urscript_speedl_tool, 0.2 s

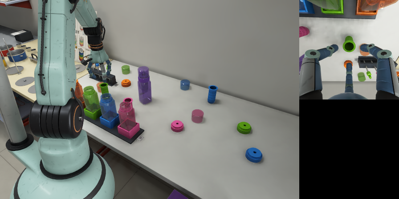R -265 533 942, -2 100 0, -43 0 90, 64, tips 0 -40 147, 35 20 147, -34 20 147. Base. Camera 671, -3 59 81, 100 5 0

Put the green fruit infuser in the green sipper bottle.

speedl(in_tool([-0.004, -0.002, 0.042, 0.02, -0.02, 0.00]), a=5)
rq_move(140)
set_thumb([0.000, 0.000, 0.000])
set_index([0.000, 0.000, 0.000])
set_middle([0.000, 0.000, 0.000])
set_base([0.000, 0.000, 0.00])
